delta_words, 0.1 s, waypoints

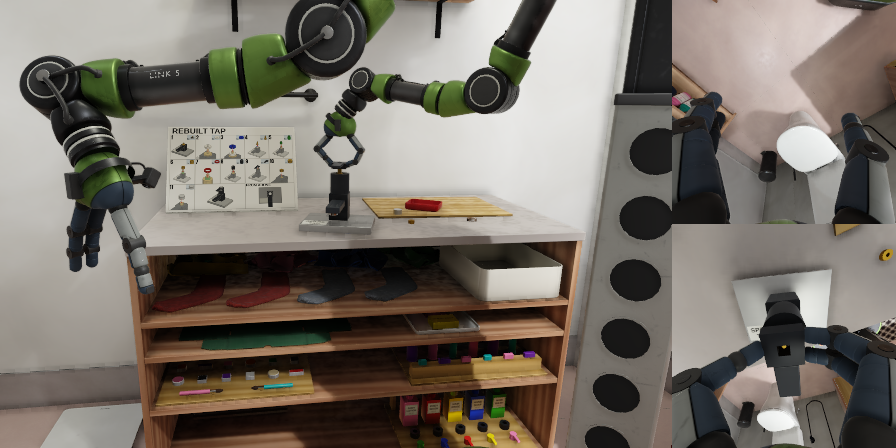R 12 172 1346, 0 100 -2, 99 -1 -17, 35, tips 0 -27 129, 12 25 130, -12 26 130. L -293 215 595, 0 100 0, 81 0 -58, 126, tips 0 75 145, 12 -74 147, -12 -74 147. Base. Camera 344, 0 24 97, 100 -1 0

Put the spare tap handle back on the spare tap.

R down 3 close 14t500508497i500494498m500494498 L right 0 B500500500
